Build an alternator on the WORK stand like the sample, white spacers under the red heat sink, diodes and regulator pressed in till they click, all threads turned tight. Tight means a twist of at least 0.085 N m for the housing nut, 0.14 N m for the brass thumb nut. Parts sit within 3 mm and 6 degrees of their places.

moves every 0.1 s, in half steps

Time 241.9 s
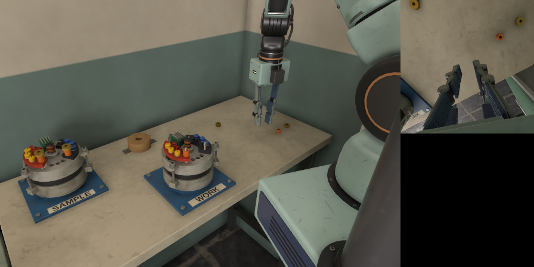C531 R550606450500600498595501533028e540471391

R576532575503538499500
R568528568503534499500
R551522551503526499500
R532514532502516501500
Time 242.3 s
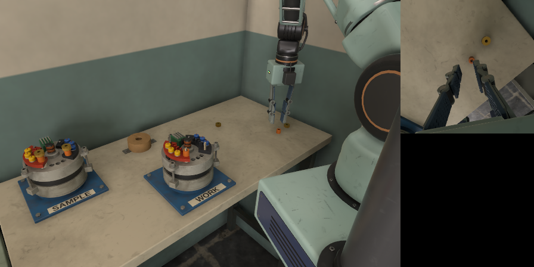C531 R565612464500600498600500508028e545482403

R514506516503508499500
hold
R498500499
R498498499500500500500
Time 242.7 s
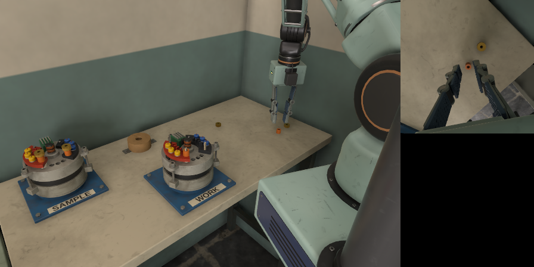C531 R566613466500600499600500504028e546483404

hold
R500500500
hold
hold
R499508497
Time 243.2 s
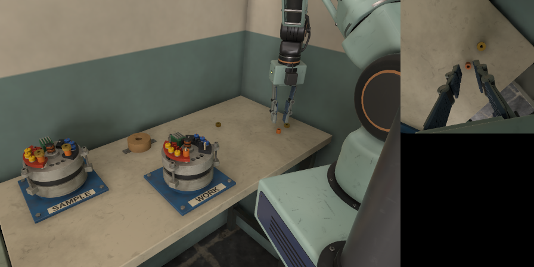C531 R566613466500600499600500504028e546483404

R501518494
R501532491
R502538489500502500500
R501532491
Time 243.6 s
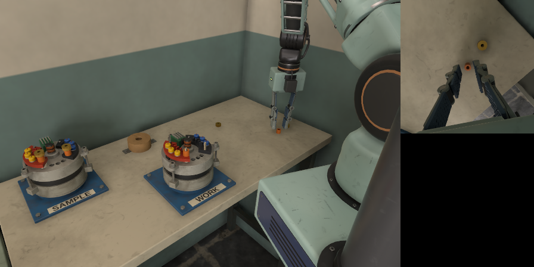C531 R567619465500600499600500504028e546486406

R500522496
hold
hold
R499500502
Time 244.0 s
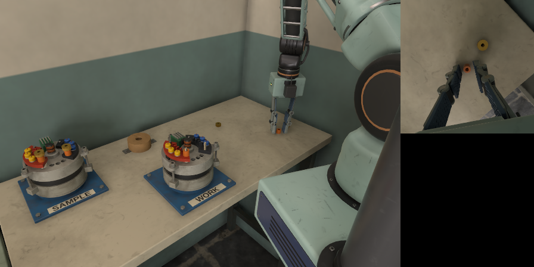C531 R567622464500600499600500503028e546487407

R500500500500500500472
R500500500
hold
hold
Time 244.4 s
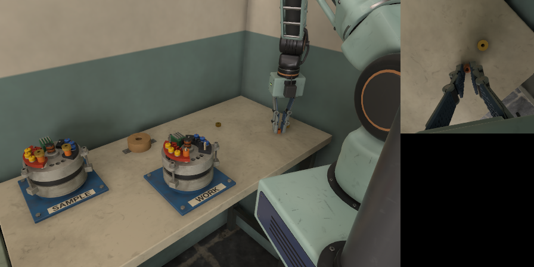C531 R567622464500600499600500503014e546487407

hold
hold
hold
hold
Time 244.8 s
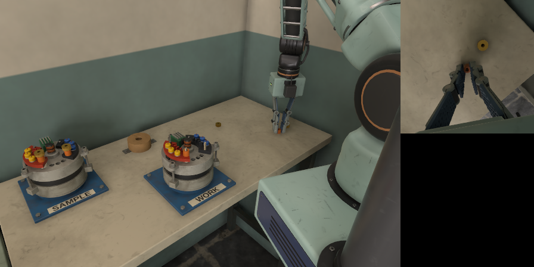C531 R567622464500600499600500503013e546487407

R498486499
R494470494
R474460474
R451458450
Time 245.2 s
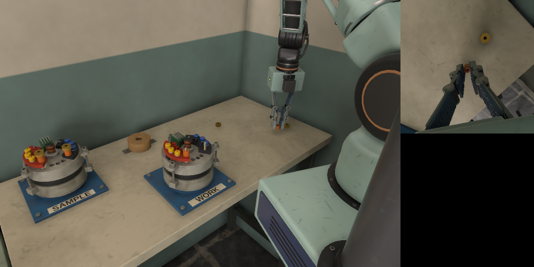C531 R563615460500600500600500503013e545483403

R435458434498502499500e456448442
R428460427e453448435
R426464426498502499500e460452432
R425464423e464454428
